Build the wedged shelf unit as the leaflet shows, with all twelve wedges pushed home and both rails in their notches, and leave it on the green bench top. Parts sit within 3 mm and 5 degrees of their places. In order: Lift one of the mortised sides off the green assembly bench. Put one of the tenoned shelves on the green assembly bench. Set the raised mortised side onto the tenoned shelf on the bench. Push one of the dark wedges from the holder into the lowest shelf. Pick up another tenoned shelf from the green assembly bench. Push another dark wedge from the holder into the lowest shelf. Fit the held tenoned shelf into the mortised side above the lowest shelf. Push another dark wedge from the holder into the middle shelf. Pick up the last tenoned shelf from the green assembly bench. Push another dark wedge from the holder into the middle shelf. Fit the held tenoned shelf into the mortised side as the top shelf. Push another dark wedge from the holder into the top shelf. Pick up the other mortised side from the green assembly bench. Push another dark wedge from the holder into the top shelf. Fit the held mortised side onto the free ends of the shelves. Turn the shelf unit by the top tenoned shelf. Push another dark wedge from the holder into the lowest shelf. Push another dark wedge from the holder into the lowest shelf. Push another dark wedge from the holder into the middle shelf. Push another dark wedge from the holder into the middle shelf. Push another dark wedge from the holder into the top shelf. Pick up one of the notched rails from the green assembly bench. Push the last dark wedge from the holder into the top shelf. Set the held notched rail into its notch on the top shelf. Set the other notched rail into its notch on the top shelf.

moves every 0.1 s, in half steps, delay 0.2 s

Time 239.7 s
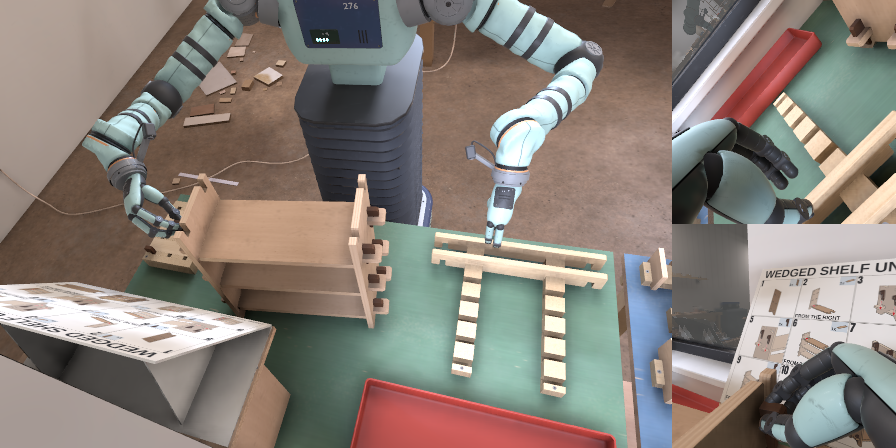C553 R413644364573562471486473405004t513531604i518548606m503548604e377653466 L554692376500600500527499596020t513477605i518444605m504445605e609657455

Rt504516494i499488495
Rt504517493i500487495m501496498
Rt504518492i500487494
hold
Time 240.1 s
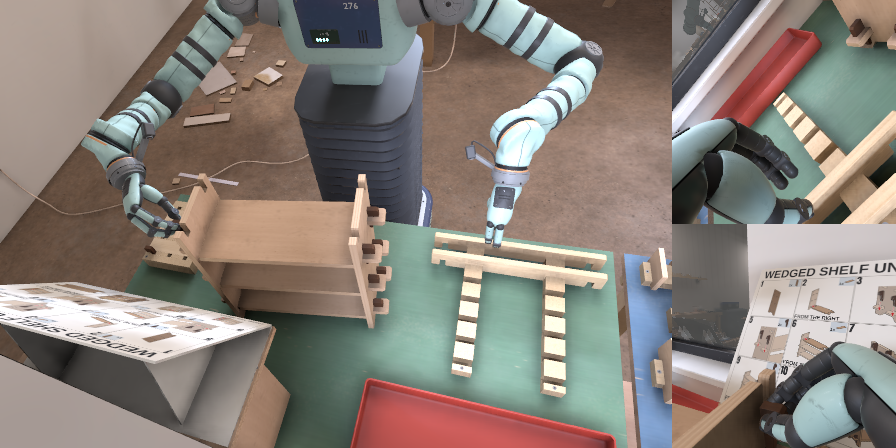C553 R412643364573562471486473405004t514531604i518548605m503548604e377653466 L554692376500600500527499596020t513477605i518444605m504445605e609657455

R500498504497500499500t503518493i498487494m500495498
R505504504490502498500t503519492i498486494m500494497
R508508503482504496500t503520491i498485493
R505506502485504497500i499485494
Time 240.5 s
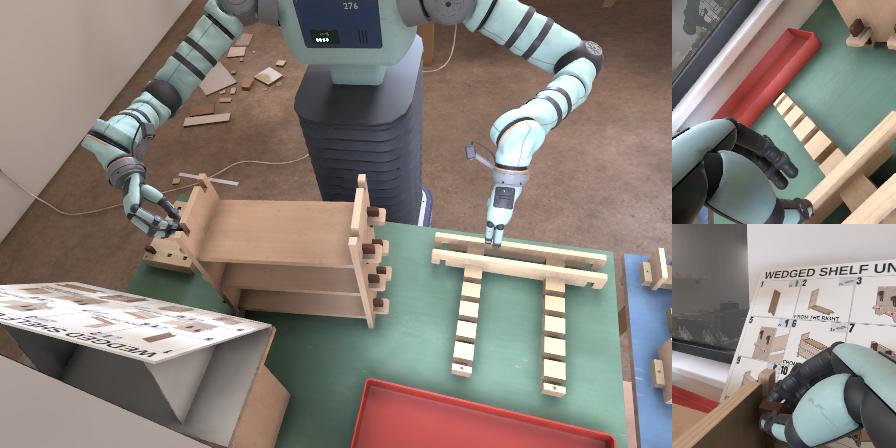C553 R412644364573561470485471405004t514532604i518548605m504548604e377655467 L554692376500600500527499596020t513477605i518444605m504445605e609657455

R502504504t503519492
R500502504
R500502504502500499500
R500500504513500498500t503518493i498487494m500495498
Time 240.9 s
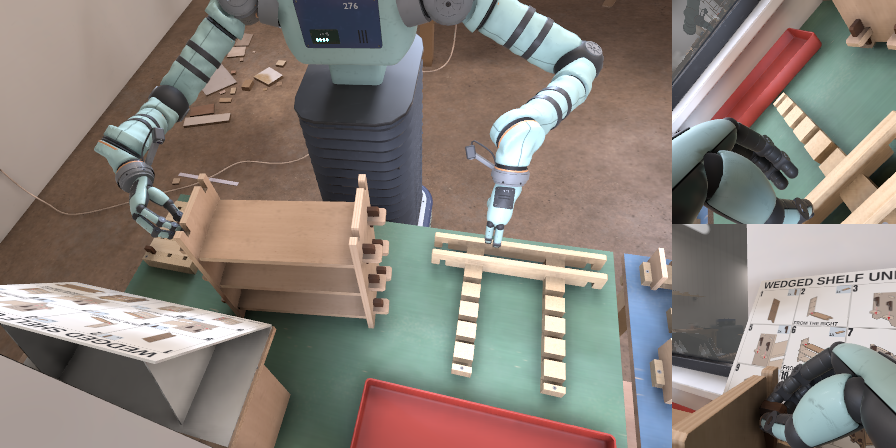C553 R413646364574557464483464408003t514532604i519548605m504548604e378659468 L554692376500600500527499596020t513477605i518444605m504445605e609657455

R500496504523500497500
R501496502529500494500t503517493m500496498
R500496500529500494500t503516493i498489495
R499498498523500497500t504516494
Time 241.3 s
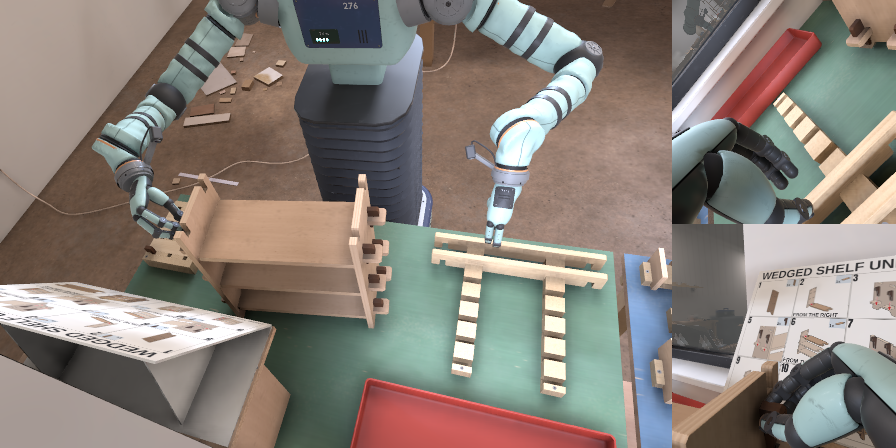C553 R413646364575560470482475405004t513531604i518547605m504548604e377654467 L554692377500600500527500596020t513477605i518444605m504445605e609657455

R498498496517500498500
R499500494t505519492i500488495m500495498
R498502492t505520492
Rt505520491m500495498
